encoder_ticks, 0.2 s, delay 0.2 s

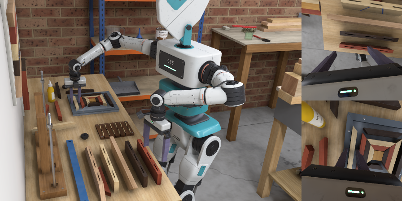R joints 95 73 -123 75 -91 66 109, 414 -600 36, -5 -17 -98, -97 26 0, 34. L joints 108 56 -117 117 -87 75 -121, 400 250 138, 0 0 -100, 0 -100 0, 128. Torso joints 362. Base. Camera 1167 1235 957, -54 -73 -42, -82 57 6
3126,2875,646,2898,1010,2797,3289,34,3273,2683,717,3384,1061,2897,671,128,362,0,0,2048

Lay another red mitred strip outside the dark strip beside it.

3140,2883,651,2908,1003,2815,3290,34,3273,2683,717,3385,1061,2897,671,128,362,0,0,2048
